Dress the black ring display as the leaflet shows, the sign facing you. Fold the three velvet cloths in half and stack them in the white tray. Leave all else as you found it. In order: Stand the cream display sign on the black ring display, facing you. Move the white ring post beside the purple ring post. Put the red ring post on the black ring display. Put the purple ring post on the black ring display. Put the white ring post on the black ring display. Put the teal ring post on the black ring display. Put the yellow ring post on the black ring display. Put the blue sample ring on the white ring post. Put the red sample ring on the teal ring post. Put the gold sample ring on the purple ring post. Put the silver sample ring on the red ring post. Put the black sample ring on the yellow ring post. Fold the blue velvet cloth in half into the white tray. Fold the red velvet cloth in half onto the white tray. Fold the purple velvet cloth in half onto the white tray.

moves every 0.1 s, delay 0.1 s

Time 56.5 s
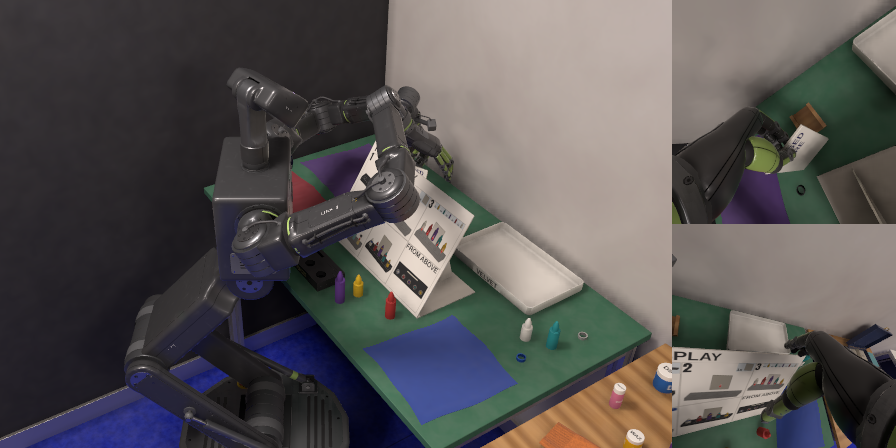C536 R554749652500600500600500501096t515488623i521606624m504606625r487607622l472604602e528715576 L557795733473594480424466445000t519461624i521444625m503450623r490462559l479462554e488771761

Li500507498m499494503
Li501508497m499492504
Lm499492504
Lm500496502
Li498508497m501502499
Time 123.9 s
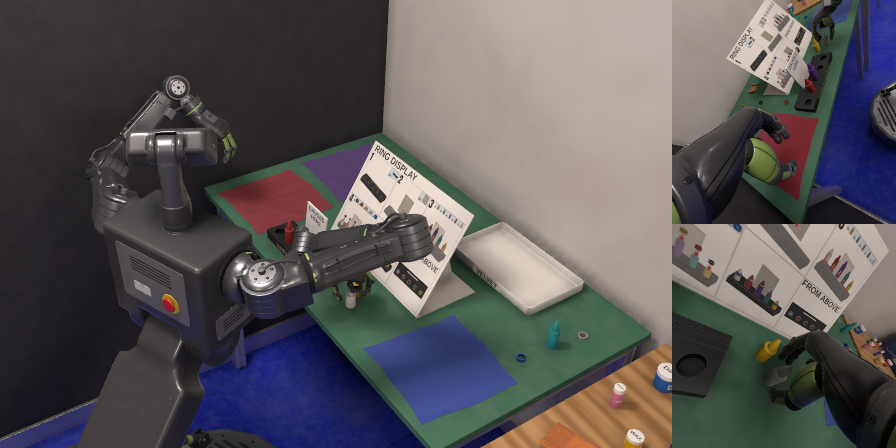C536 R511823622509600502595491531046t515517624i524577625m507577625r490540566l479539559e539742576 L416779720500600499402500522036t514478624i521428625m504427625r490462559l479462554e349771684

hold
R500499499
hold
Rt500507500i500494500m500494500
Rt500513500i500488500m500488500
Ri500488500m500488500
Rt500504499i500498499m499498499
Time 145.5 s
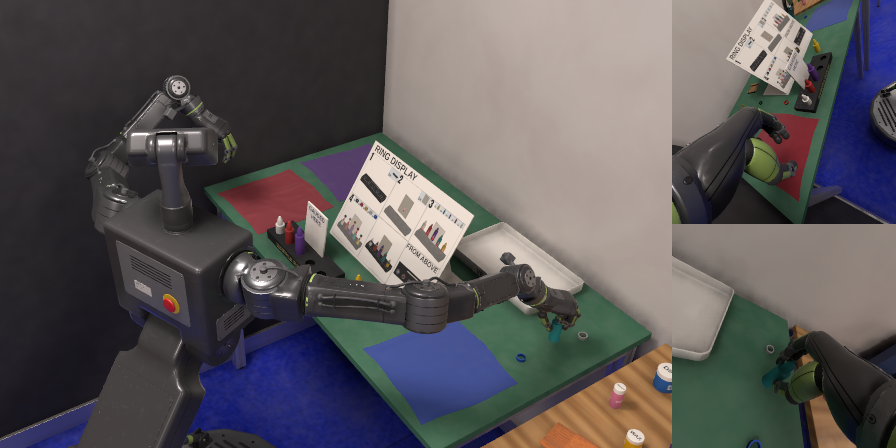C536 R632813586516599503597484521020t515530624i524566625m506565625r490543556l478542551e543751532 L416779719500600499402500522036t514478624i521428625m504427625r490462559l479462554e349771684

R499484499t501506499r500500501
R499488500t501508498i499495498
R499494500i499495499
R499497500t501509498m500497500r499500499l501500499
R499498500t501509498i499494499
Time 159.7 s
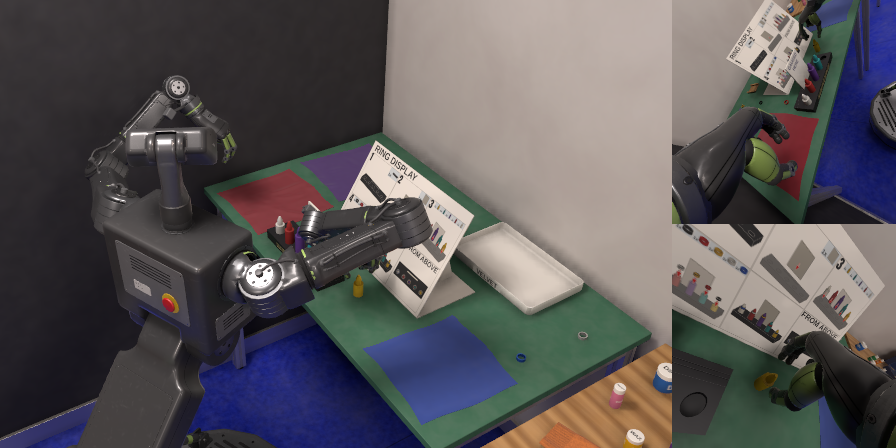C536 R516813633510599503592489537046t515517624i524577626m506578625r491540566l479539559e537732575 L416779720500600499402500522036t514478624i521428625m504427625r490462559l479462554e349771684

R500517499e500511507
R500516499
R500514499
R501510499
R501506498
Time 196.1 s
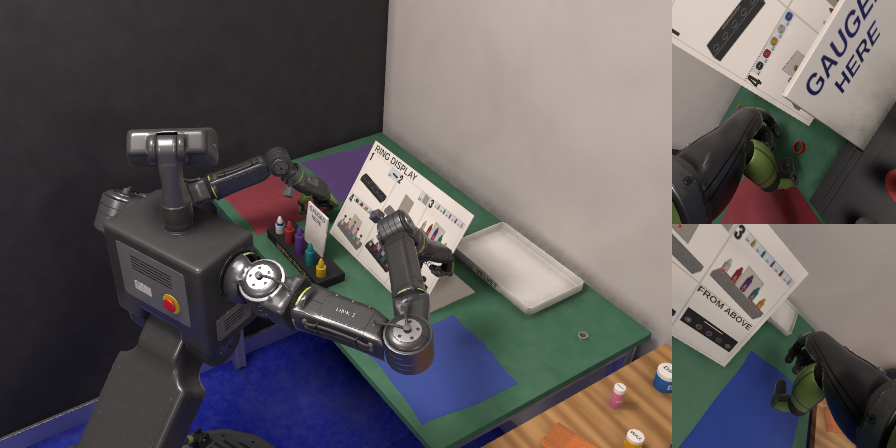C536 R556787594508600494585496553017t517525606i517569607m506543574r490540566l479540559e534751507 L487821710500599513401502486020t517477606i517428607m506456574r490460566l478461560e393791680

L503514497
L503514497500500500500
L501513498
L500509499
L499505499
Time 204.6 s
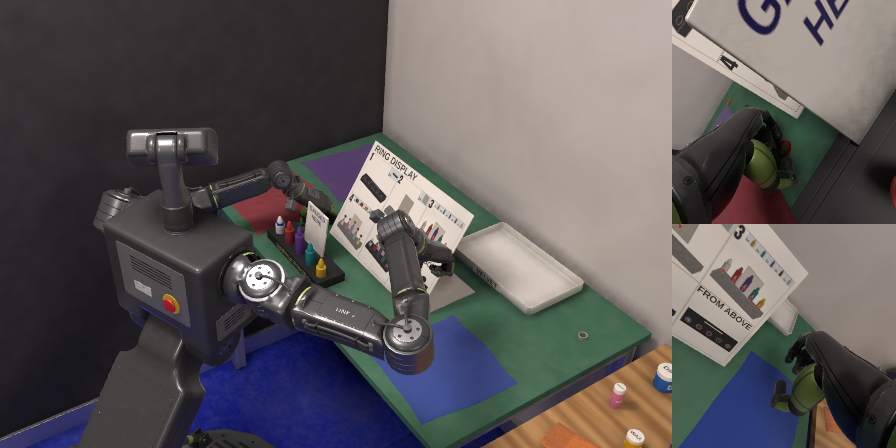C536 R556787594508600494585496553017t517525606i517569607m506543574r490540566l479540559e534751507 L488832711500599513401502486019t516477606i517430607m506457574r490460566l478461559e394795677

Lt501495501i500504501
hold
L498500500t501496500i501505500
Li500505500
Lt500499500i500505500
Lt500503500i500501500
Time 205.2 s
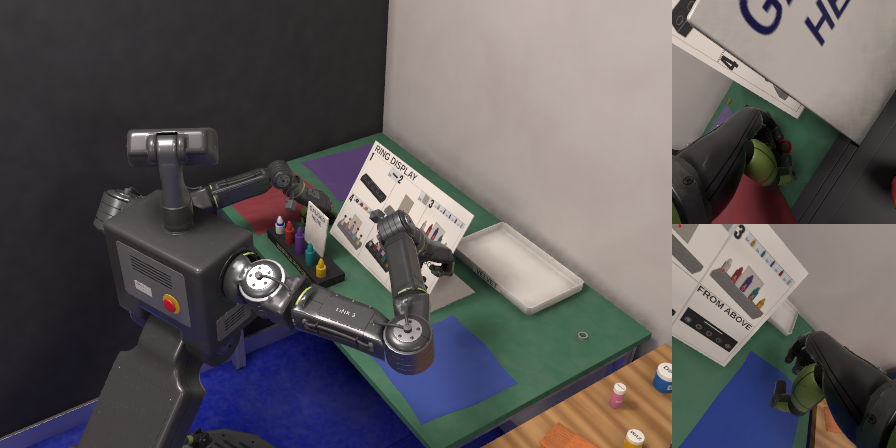C536 R556787594508600494585496553017t517525606i517569607m506543574r490540566l479540559e534751507 L488832711500599512401502486011t518472606i517435607m506457574r490460566l478461559e394795677

Lt500500499i501503499m500500499r500500499l501500499
Lt500497499i501504499m500500497r500500497l501500497
Lt500496499m500500497
Li500503499m500500497r500500497l501500497
Lt500497499i500504499m500500497r500500497l500500498
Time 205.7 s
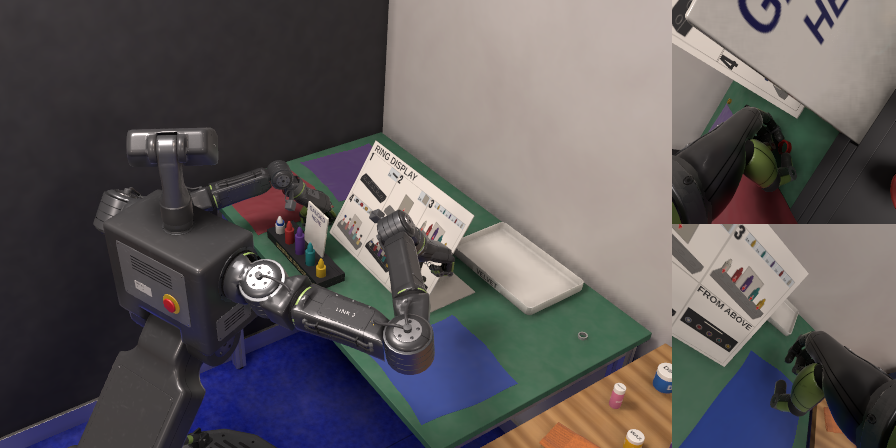C536 R556787594508600494585496553017t517525606i517569607m506543574r490540566l479540559e534751507 L488832711500599512401502486009t517471606i518437607m506457571r491460563l479461557e394795677

Lm500500497l500500498
Lm500500497r500500497l500499498
Lm500500497
hold
Lm500499498r499499499l500499499
L499500500
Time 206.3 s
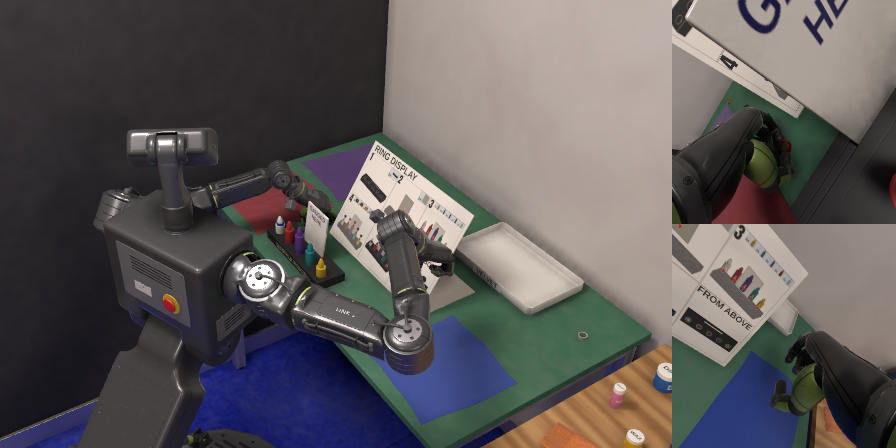C536 R556787594508600494585496553017t517525606i517569607m506543574r490540566l479540559e534751507 L488832711500599512401502486008t517470606i518437607m506456566r490460559l479460553e394795677

L499499500
L499498500m500500499r500499499
L499495500
L499492500
L499490500
L499491500
L499491500
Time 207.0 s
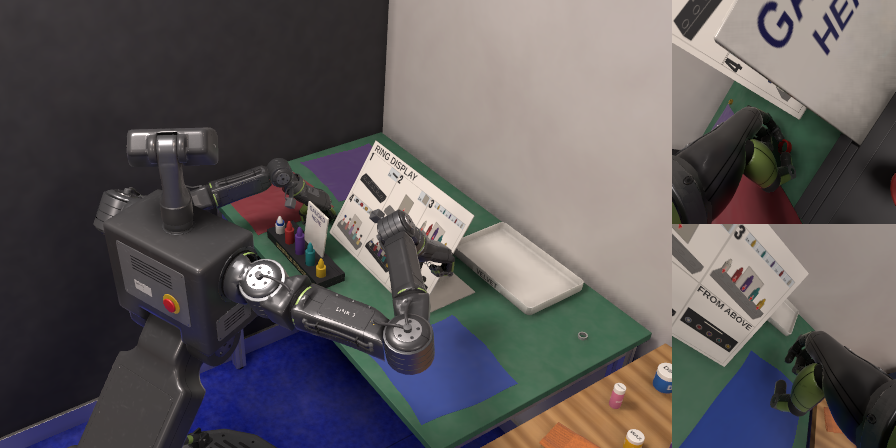C536 R556787594508600494585496553017t517525606i517569607m506543574r490540566l479540559e534751507 L488830711500599512401502486009t518470606i518437607m506456564r490459558l479459553e394794678

L499491500
L499492500
L499493500
hold
hold
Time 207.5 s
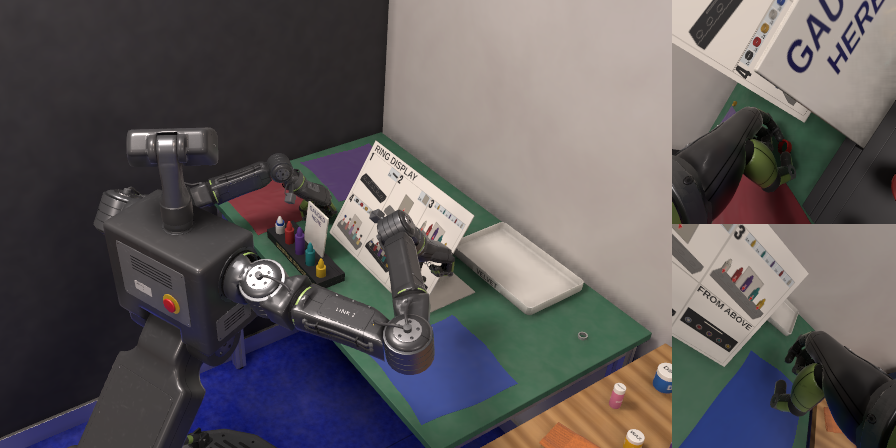C536 R556787594508600494585496553017t517525606i517569607m506543574r490540566l479540559e534751507 L488826711500599512401502486009t518470606i518437607m506456564r490459558l479459553e394793678

hold
L498493500
L496486501
L495478502e497489507
L493474502
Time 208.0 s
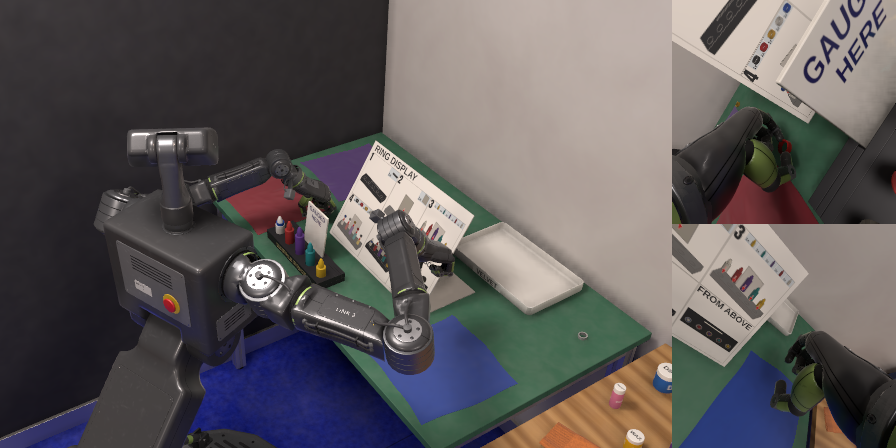C536 R556787594508600494585496553017t517525606i517569607m506543574r490540566l479540559e534751507 L487822711500599513401502486009t518470606i518437607m506456564r490459558l479459553e394792679

L490471501
L486468500
L481467499
L479468497
L477471492
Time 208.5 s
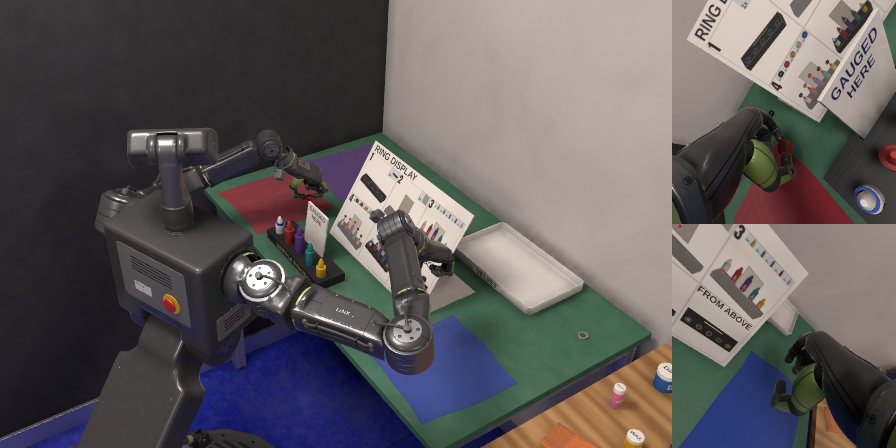C536 R556787594508600494585496553017t517525606i517569607m506543574r490540566l479540559e534752507 L480806711500599513401502486009t518470606i518437607m506456564r490459558l479459553e389785683

L476476486500499500500
L475484479
L475490474500499499500
L475493471500499499500
L475493470500498499500
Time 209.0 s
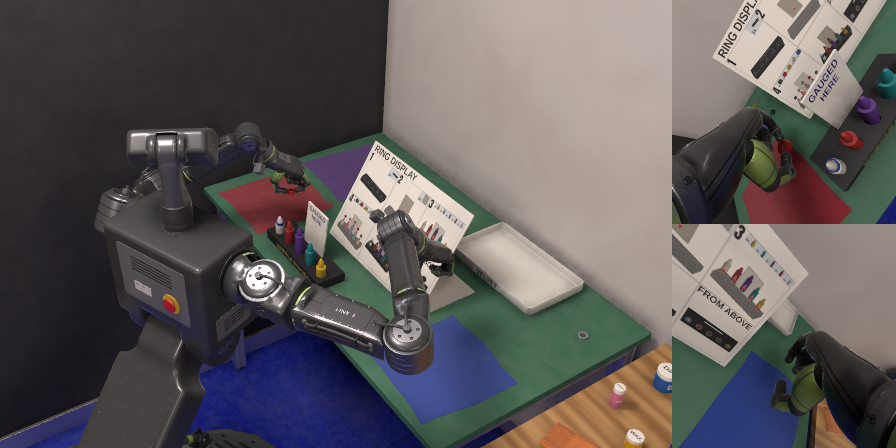C536 R556787594508600494585496553017t517525606i517569607m506543574r490540566l479540559e534752507 L468797701501599514401503484009t518470606i518437607m506456564r490459558l479459553e378784685

L478493469500498499500
L484494469501498499500
L496496468501498499500
L508498466500497499500
L515499465500496499500
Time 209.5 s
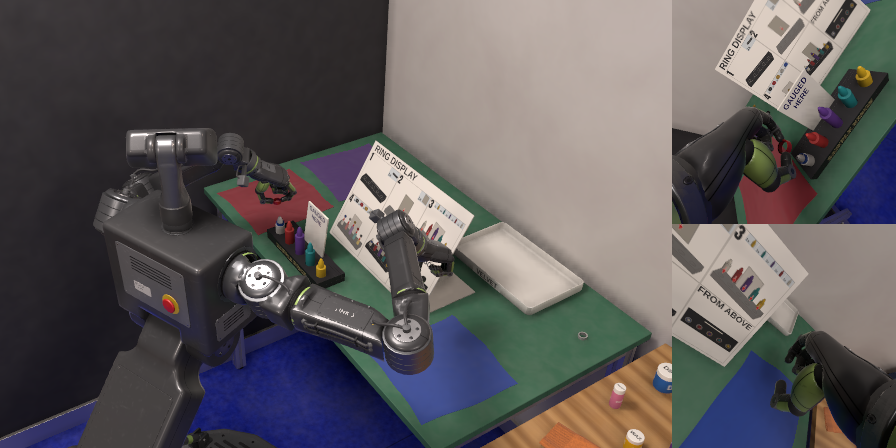C536 R556787594508600494585496553017t517525606i517569607m506543574r490540566l479540559e534752507 L461795684503599516402506481009t518470606i518437607m506456564r490459558l479459553e370786684

L517498465500496500500
L518498465500496500500
L518499465500496499500
L518501469500496499500
L519503474501497499500
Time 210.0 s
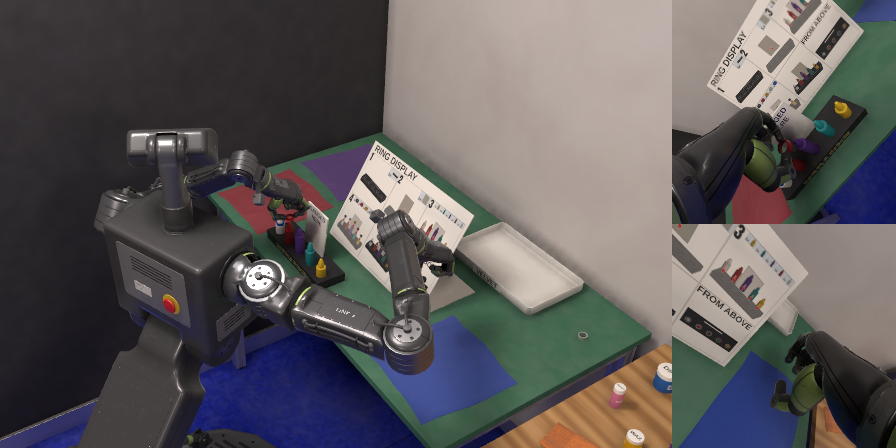C536 R556787594508600494585496553017t517525606i517569607m506543574r490540566l479540559e534752508 L471795666503599516404507473009t518470606i518437607m506456564r490459558l479459553e387789682

L520506482
L520510490
L518512496
L514513497
L508512498
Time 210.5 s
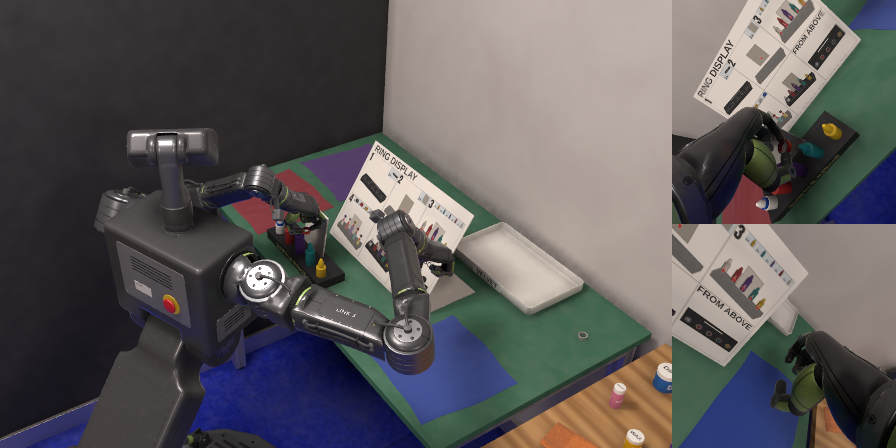C536 R556787594508600494585496553017t517525606i517569607m506543574r490540566l479540559e534751508 L482800659502599517405507471009t518470606i518437607m506456564r490459558l479459553e399791678

L504512500
L502509500
L501506500
L500503500
Li501505498r500499499
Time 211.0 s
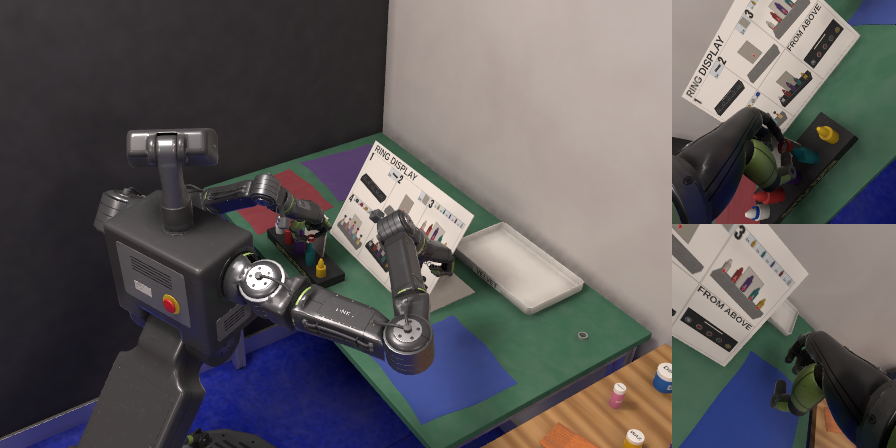C536 R556787594508600494585496553017t517525606i517569607m506543574r490540566l479540559e534751508 L484805659503599517405507471009t518470606i518437607m506456564r490459558l479459553e399794676

hold
hold
L498500500
L497502500
L497505500
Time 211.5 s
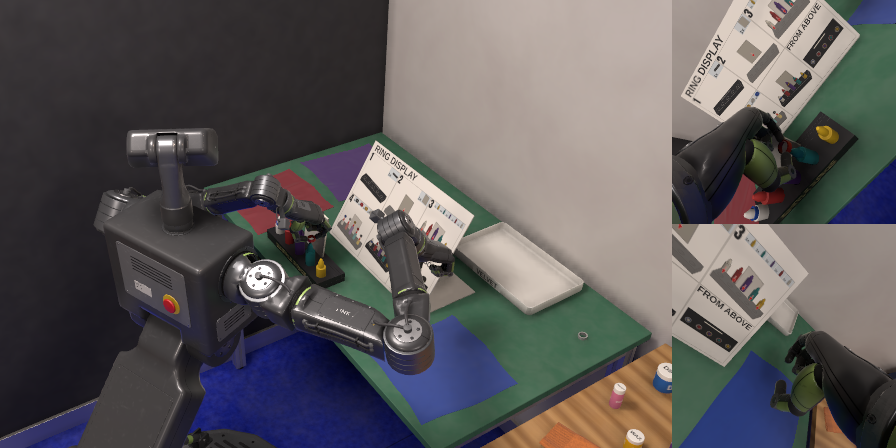C536 R556787594508600494585496553017t517525606i517569607m506543574r490540566l479540559e534751508 L484806659503599517405508471009t518470606i518437607m506456564r490458557l479459552e399794676

L496507500e495501501
L497507500
L498506500
L498506500
L498506500
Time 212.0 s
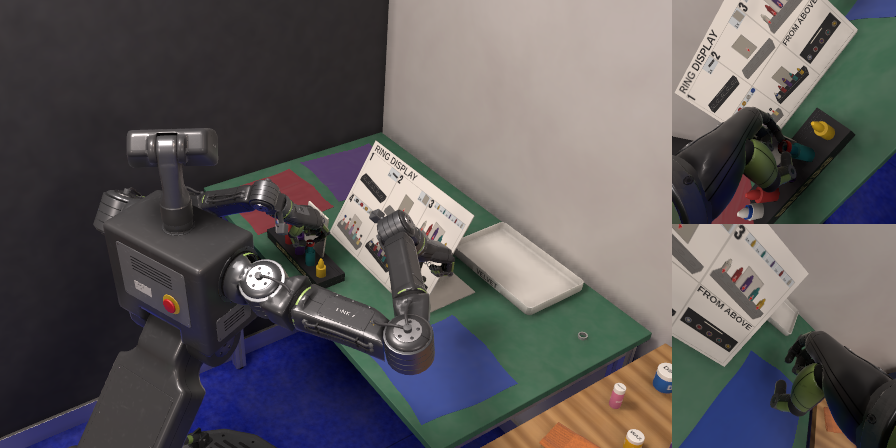C536 R556787594508600494585496553017t517525606i517569607m506543574r490540566l479540559e534752508 L483810659503599517405508471009t518470606i518437607m506456564r490458557l479459552e396795676

L499505500
L499505500
L499504500
L498503500
hold
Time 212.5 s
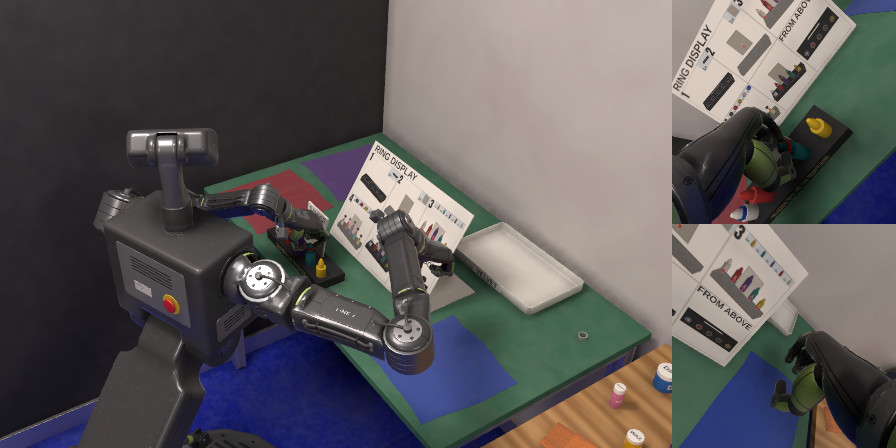C536 R556787594508600494585496553017t517525606i517569607m506543574r490540566l479540559e534752508 L483813659503599517405508471009t518470606i518437607m506456564r490458557l479459552e395797676

hold
L499499499
hold
Lt500499500i501504499
L499499500i500501500
Lt500501500i500499500
Lt500503500i500497500
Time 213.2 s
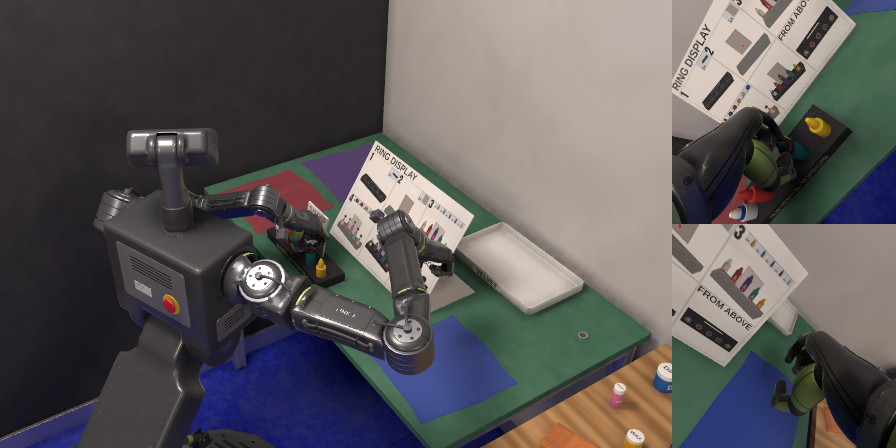C536 R556787594508600494585496553017t517525606i517569607m506543574r490540566l479540559e534752508 L483813659503599517405508471009t518470607i518437608m506456564r490458557l479459552e395797675

Lt500505501i500496499
hold
Lt499502499i499498500m500501503r500501502l500500502
Lm500500506l500500503
Lt500500499m500500506r500501506l500501503
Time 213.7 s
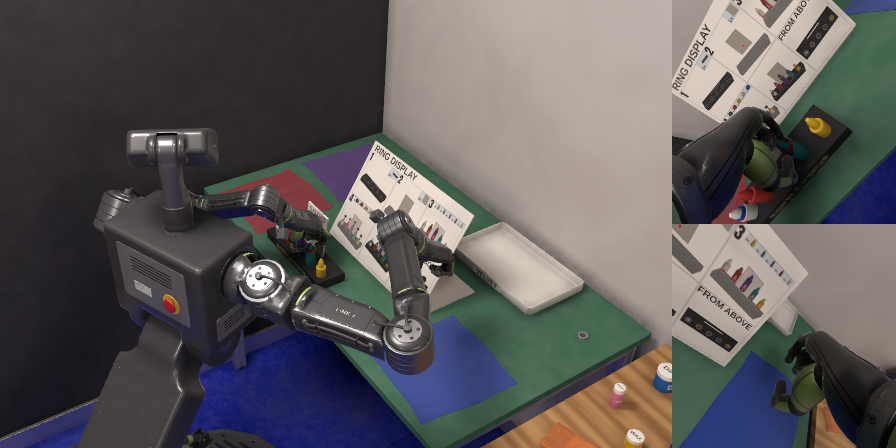C536 R556787594508600494585496553017t517525606i517569607m506543574r490540566l479540559e534752508 L483813659503599517405508471016t517475607i518432607m506456565r490458558l478459553e395797675

Lm500500506r500501505l500500503
Lr500500504l500500502
Lm500500503r500500502l500500502
Lr500500502
hold
Ll501500501
